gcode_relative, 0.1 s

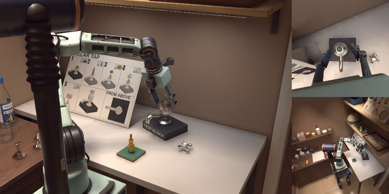R -33 -529 132, -5 -42 -91, -99 11 0, 75. Base. Camera -587 586 689, 46 -80 -39, -86 -50 0

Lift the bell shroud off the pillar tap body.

G91 G1 X0.0 Y-0.1 Z-0.6 A0.0 B0.0 C0.0 S35.3
